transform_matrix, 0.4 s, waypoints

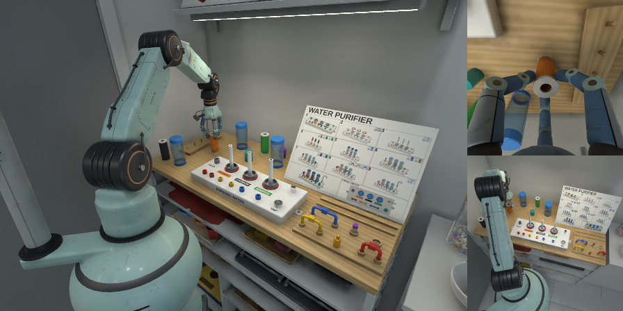R 532 -249 94, 0 -1 -100, 98 19 0, 36, tips 0 -25 147, 23 13 147, -22 13 147. Base. Camera -599 -226 591, 87 -9 -48, -13 -99 -5
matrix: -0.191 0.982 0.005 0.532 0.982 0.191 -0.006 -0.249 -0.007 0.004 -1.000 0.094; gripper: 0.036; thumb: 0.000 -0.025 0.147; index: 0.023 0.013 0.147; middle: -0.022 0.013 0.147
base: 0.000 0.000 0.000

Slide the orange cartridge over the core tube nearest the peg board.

matrix: -0.198 0.980 0.007 0.502 0.980 0.198 -0.009 -0.256 -0.010 0.005 -1.000 0.140; gripper: 0.018; thumb: 0.000 -0.012 0.141; index: 0.010 0.006 0.141; middle: -0.008 0.004 0.140
